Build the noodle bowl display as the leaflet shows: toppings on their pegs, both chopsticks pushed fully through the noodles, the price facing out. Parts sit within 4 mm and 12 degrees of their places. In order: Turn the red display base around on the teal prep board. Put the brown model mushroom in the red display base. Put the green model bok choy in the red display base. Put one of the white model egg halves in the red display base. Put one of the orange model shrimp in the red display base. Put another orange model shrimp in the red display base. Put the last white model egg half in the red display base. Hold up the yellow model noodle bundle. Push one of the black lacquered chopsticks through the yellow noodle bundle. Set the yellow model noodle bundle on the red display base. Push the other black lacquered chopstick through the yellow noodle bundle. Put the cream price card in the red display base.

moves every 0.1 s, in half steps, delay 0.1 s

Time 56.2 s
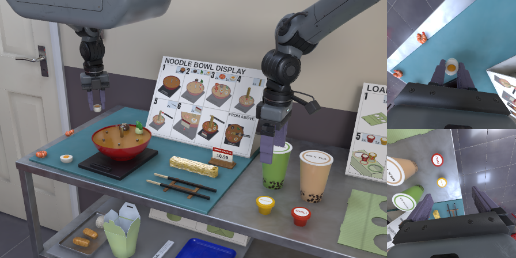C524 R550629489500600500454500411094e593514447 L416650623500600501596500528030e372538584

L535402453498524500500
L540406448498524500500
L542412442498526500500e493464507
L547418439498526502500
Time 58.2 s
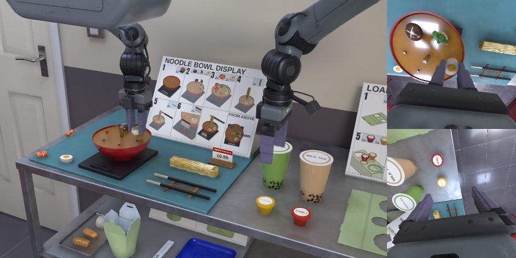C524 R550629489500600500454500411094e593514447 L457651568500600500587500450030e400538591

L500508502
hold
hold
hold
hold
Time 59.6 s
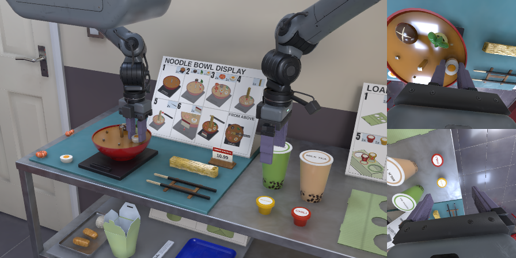C524 R550629489500600500454500411094e593514447 L457657568501600501586500449030e401542589

hold
L500502500500500500510
hold
hold
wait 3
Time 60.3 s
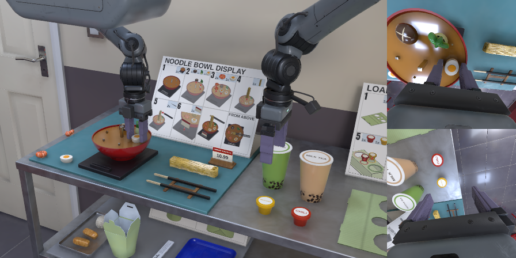C524 R550629489500600500454500411094e593514447 L457657568501600501586500449040e401542589

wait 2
L500488500
L498474502500498500513
L488448503500492500500
L469430505500484500500
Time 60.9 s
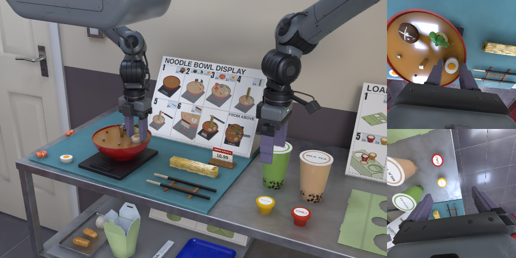C524 R551629489500600500454500411094e593514447 L457654568501600501586500450040e400541590

L443434508500468500500e433456509
L420450512500452502500
L408468512500442502500
L406484512500438500500
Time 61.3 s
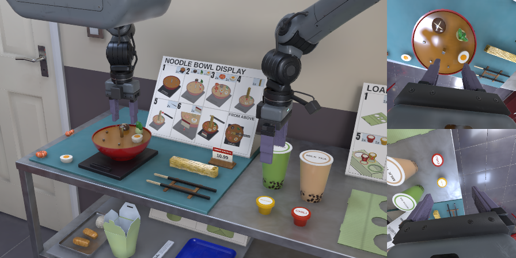C524 R550629489500600500454500411094e593514447 L446641570501600501596500471053e386532591

L404494510498434500500
L406500510498434500500
L410506511500432500500
L412512511500432500500
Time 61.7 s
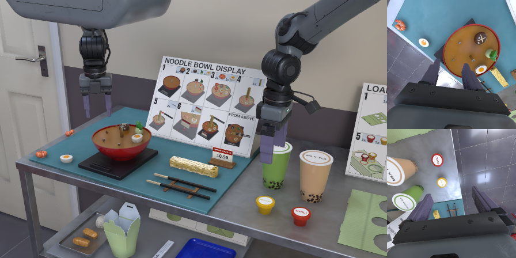C524 R550629489500600500454500411094e593514447 L425638572500600501598500520053e364528584

L412516513500432500500
L410520513500432500500
L412524511500434500500
L413528509500436500500
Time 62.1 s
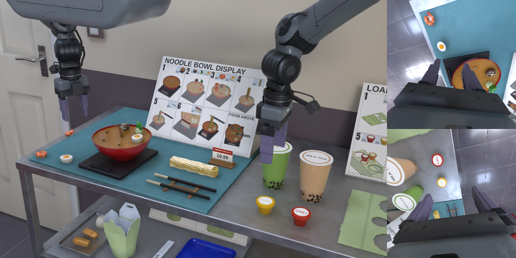C524 R550629489500600500454500411094e593514447 L406642575500600501574500567053e348523575

L412536511500436500500
L414544511500440500500
L421556510500448498500
L431564509500456498500e506514503
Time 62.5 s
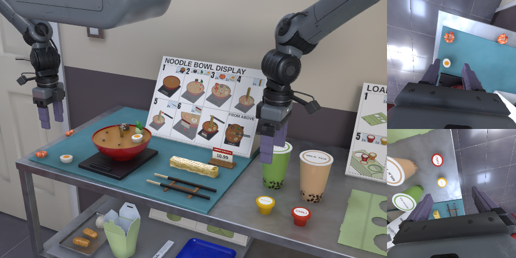C524 R550629489500600500454500411094e593514447 L386650577499600500534500594053e341521568

L457566506500474500500
L483558506
L494538499
L498518500
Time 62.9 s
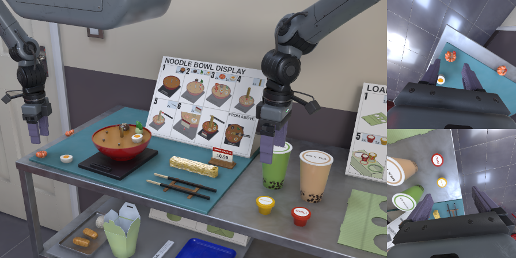C524 R551629489500600500454500411094e593514447 L376664578500600500514500599053e344526570

L500506500
hold
hold
hold
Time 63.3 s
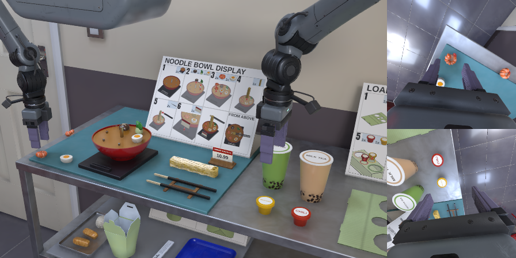C524 R550629489500600500454500411094e593514447 L376666578500600500514500599053e345528570

L500508498
L500522496
L500540496
L502550498
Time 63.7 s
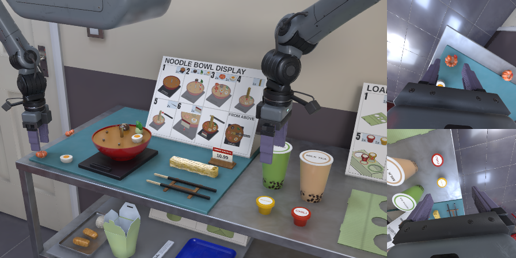C524 R550629489500600500454500411094e593514447 L376670578500600500514500599053e346529571

L500540498
L500522500
hold
hold
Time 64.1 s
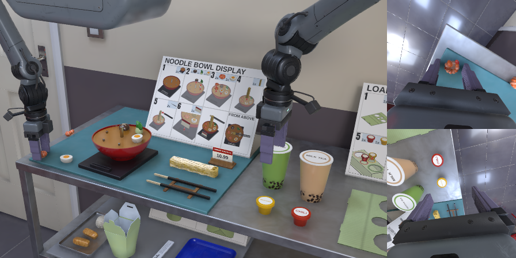C524 R550629489500600500454500411094e593514447 L376677577500600500514500599053e351536572

L500500500500500500460
L500500500500500500460
L500500500500500500460
hold
L500500500500500500460
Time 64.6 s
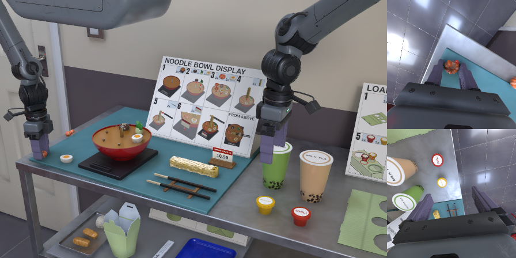C524 R550629489500600500454500411094e593514447 L376677578500600500514500599035e351536572

hold
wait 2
L500488500
L502472500
L512442501500504500500
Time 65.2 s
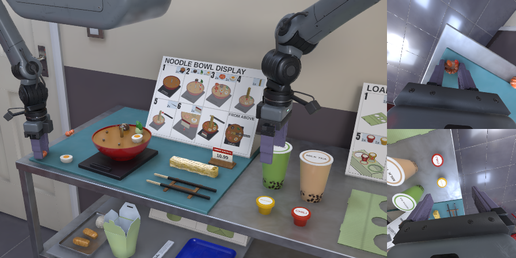C524 R551629489500600500454500411094e593514447 L376676577500600500514500599034e350535572

L528416503500508500500
L554412506500514500500
L582420509500520500500
L601434511500522500500
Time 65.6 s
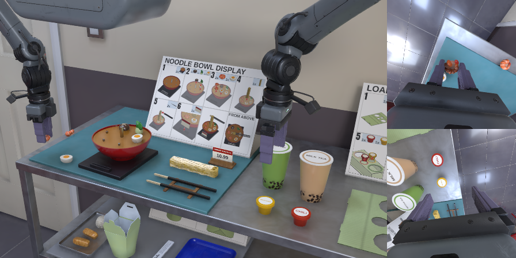C524 R550629489500600500454500411094e593514447 L382660578500600501520499598034e344525570

L609448511500524500500e542504537
L615462512500524500500
L617474512500524500500
L618488510500522500500
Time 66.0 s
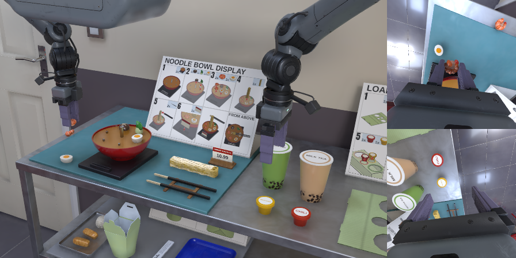C524 R550629489500600500454500411094e593514447 L406648581501600501537499593034e351525577

L609500511500518500500
L580520508500510500500
L546536503
L518534500e531518507
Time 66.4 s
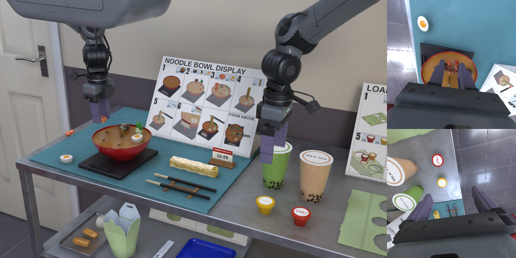C524 R551629489500600500454500411094e593514447 L428648583501600501549499587034e369532585

L504520500
L500508502
hold
hold
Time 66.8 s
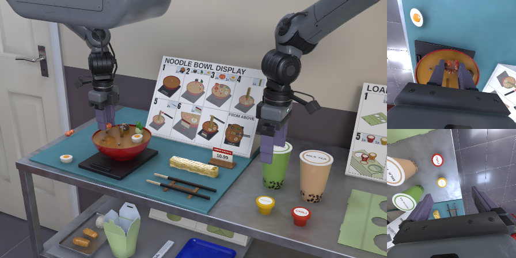C524 R550629489500600500454500411094e593514447 L431653583501600501549499587034e373535586

hold
hold
L500506500500502502500
L500510498
L502514498
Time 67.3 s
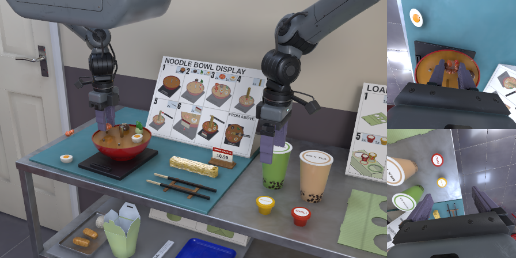C524 R550629489500600500454500411094e593514447 L431654583500600501550499587034e373535586

L500518500
L498516500
L498516500
hold
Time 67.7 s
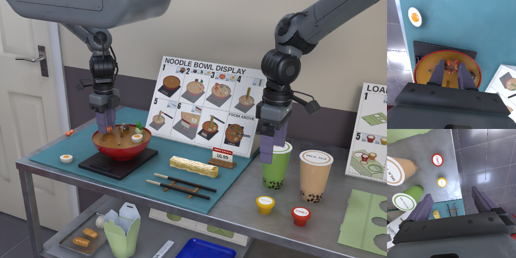C524 R550629489500600500454500411094e593514447 L431656583500600501550499587034e375537586

hold
hold
L500502500500500500510
hold
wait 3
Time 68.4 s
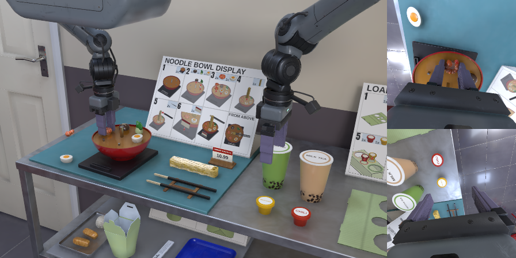C524 R550629489500600500454500411094e593514447 L431657583500600501550499587034e375538586

hold
hold
hold
L502490500
L500478502500500500511
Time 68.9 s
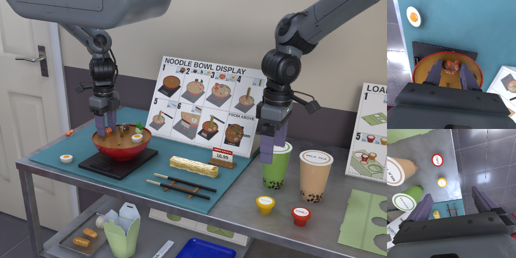C524 R550629489500600500454500411094e593514447 L431658583500600501550499587044e375538586

L491466509
L478460520
L453466543500496500500
L431480565500492500500
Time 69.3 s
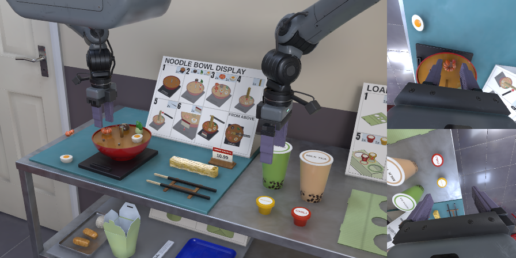C524 R551629489500600500454500411094e593514447 L427650586500600501549499587048e371534586

L420494574500490500500
L420504576500490500500e465476488
L417512578498490500500e477484492
L417518578500488500500e485494492
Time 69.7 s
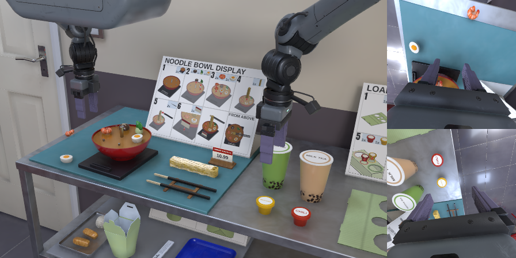C524 R550629489500600500454500411094e593514447 L410649602500600501543499590055e361528583

L418526574500488500500e494504495
L422534572500488500500e508514501
L429548567500490500500
L440558556500492500500
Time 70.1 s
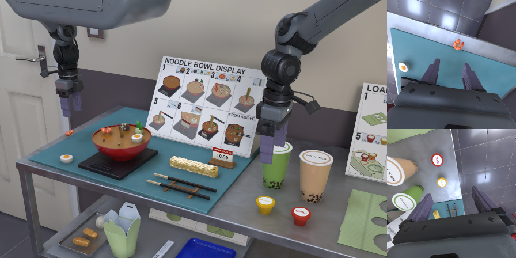C524 R550629489500600500454500411094e593514447 L392656619500600500534500594055e360528582

L464560534
L486552515
L498536504
L498518502
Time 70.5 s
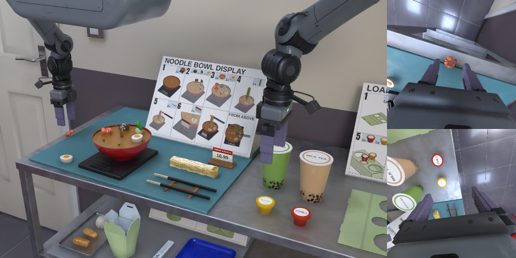C524 R551629489500600500454500411094e593514447 L385668625500600499532501595055e368538583

hold
hold
hold
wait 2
L500506498
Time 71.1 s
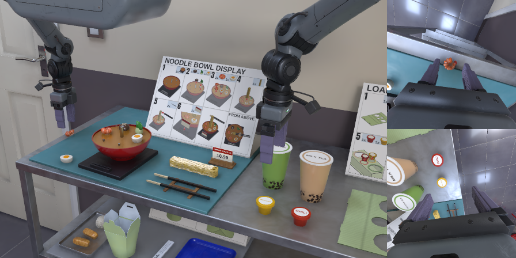C524 R550629489500600500454500411094e593514447 L385669626500600500532500595055e370540583

L498516498
L498530498
L498538498
L500540498
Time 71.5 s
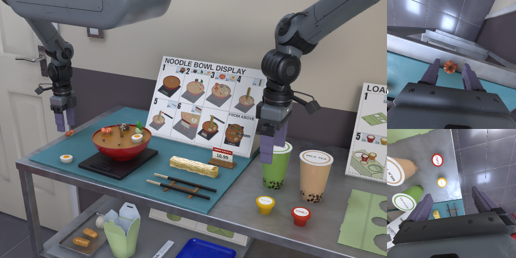C524 R550629489500600500454500411094e593514447 L385674625500600500532500595055e372542582

L500536500502500500500
L500524500
L500510500
hold
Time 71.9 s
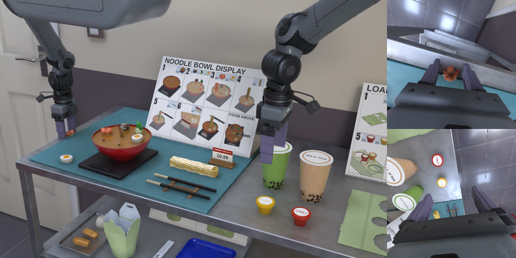C524 R551629489500600500454500411094e593514447 L385680625500600500532500595055e377549581

L500500502
L500500500500500500460
L500500500500500500460
L500500500500500500460
L500500500500500500460
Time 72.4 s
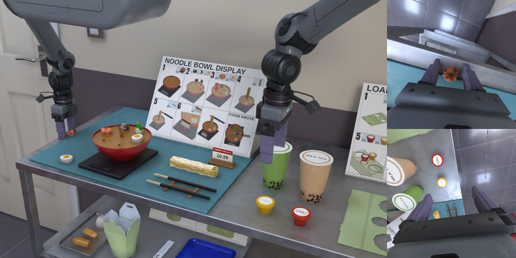C524 R550629489500600500454500411094e593514447 L384680625500600500532500595048e377550581

L502500502500500500464
hold
hold
hold
hold
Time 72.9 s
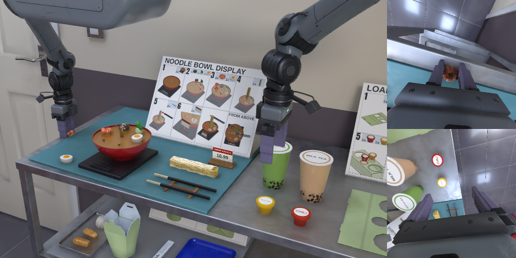C524 R550629489500600500454500411094e593514447 L385680625500600500532500595036e378550581

hold
L500490500
L500476500
L506456499
L519446494
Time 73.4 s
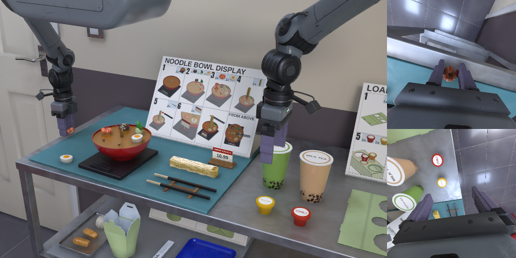C524 R550629489500600500454500411094e593514447 L385677625500600500532500595036e375547581

L546456487e481460512
L571478477e507480513
L579508474
L571528477
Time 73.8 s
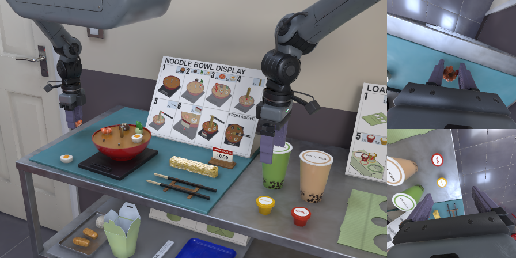C524 R551629489500600500454500411094e593514447 L396669622500600501532500595036e371539584

L542536484
L515534495
L500524500
L500514500
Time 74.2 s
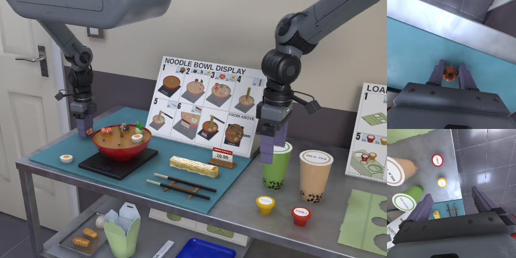C524 R550629489500600500454500411094e593514447 L404677619500600500532500595036e379545583

hold
hold
L500500502
hold
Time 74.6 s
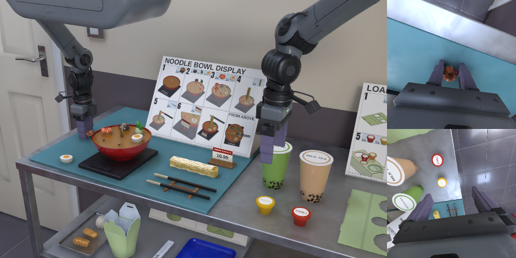C524 R550629489500600500454500411094e593514447 L404678619500600500532500595036e380547583

hold
L500500498500500500520
hold
hold
hold
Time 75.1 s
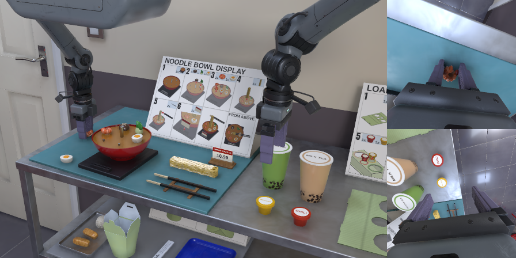C524 R550629489500600500454500411094e593514447 L404678619500600500532500595036e380547583

hold
hold
hold
hold
L500490500
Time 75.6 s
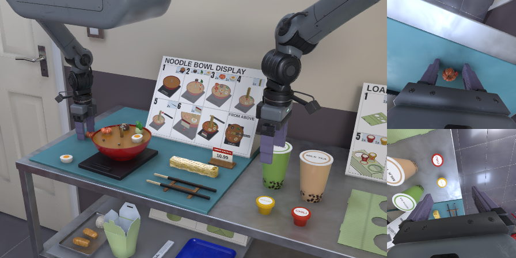C524 R550629489500600500454500411094e593514447 L404678619500600500532500595056e380547583

L500476500500500500497
L500456502500502500500
L500442500500510500500
L504444500500536500500
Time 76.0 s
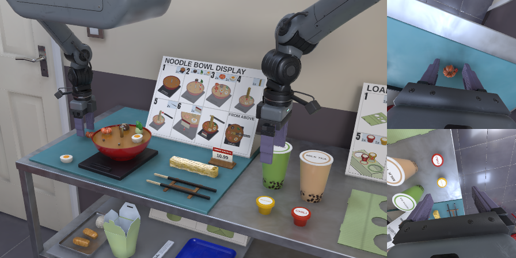C524 R551629489500600500454500411094e593514447 L404673619500600500533500594056e376543584

L508454497498564500500
L517466492498574500500e499464514
L521478490500570500500e507474513
L517504492500548500500e515496508
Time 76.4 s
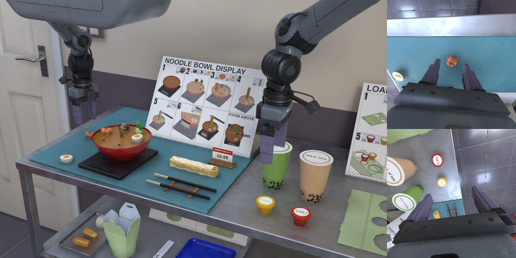C524 R550629489500600500454500411094e593514447 L406662618500600500567500574053e372534586

L509528495500524500500
L502528498500510500500
L500516500
hold
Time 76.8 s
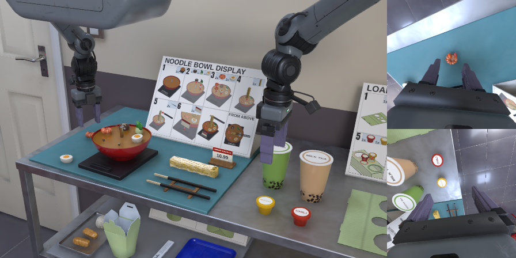C524 R551629489500600500454500411094e593514447 L408665617500600500583500555053e375535587

hold
hold
hold
L502510500
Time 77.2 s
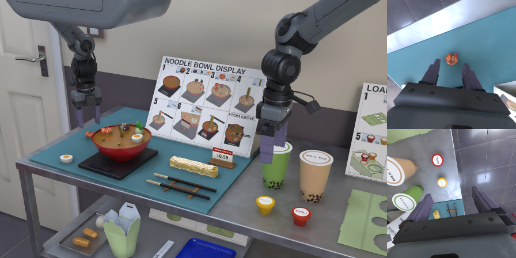C524 R550629489500600500454500411094e593514447 L408666617500600500583500555053e376535587

L502522500
L502540498
L498550498
L500540498
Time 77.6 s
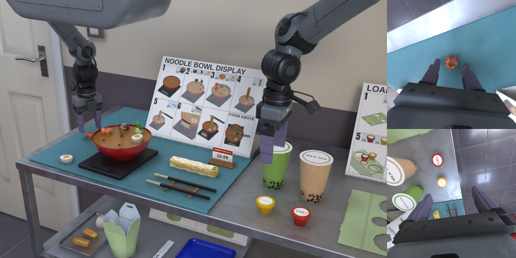C524 R550629489500600500454500411094e593514447 L408673617500600500583500555053e379539587

L500522500
L500508502
hold
hold
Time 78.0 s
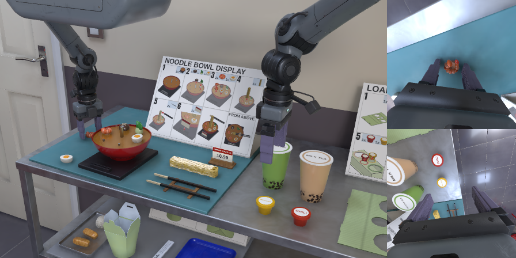C524 R550629489500600500454500411094e593514447 L408677617500600500583500555053e382544585

L500500500500500500460
L500500500500500500460
L500500500500500500460
hold
L500500500500500500460
L500500500500500500490
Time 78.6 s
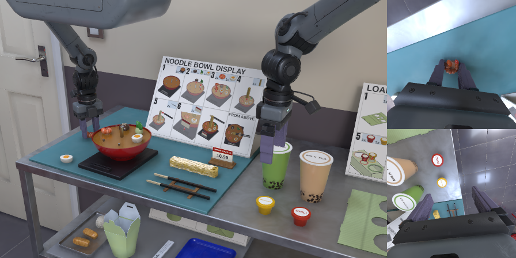C524 R550629489500600500454500411094e593514447 L408677617500600500583500555034e382544585

L500500500500500500490
L500500500500500500490
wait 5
L500490500
L500476500500498500500
L502452496500492500500
L508432485500482500500
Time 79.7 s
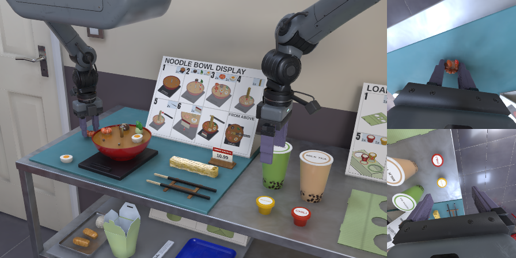C524 R551629489500600500454500411094e593514447 L408674617500600501583499556034e380542586

L513424469500464500500e451450503
L521430454498448500500
L526442440498438500500
L529452435500434500500
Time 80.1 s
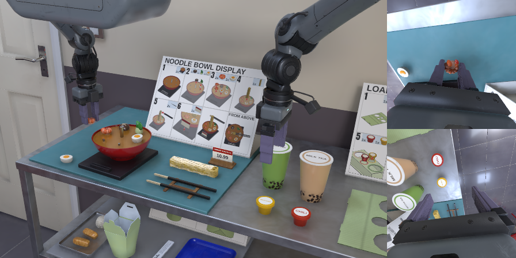C524 R550629489500600500454500411094e593514447 L411659611500600501566499575034e370532586

L531462431500432500500
L534470429498430500500
L534476429498430500500
L534480427500432500500e502506500
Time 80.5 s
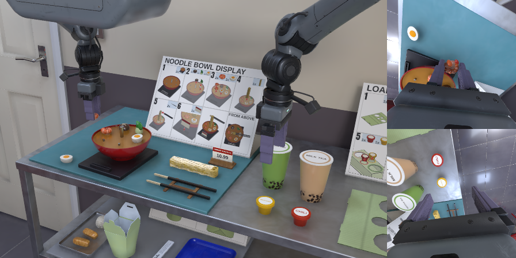C524 R550629489500600500454500411094e593514447 L418650596500600501520499598034e364530583

L534484423500434500500
L534490421500436500500
L536498421500442500500
L534508427500454500500
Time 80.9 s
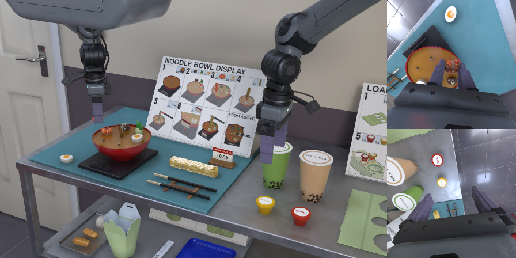C524 R550629489500600500454500411094e593514447 L426646579500600501470499595034e365533583

L524524448500474500500
L513538471498490500500
L505532490
L500518498
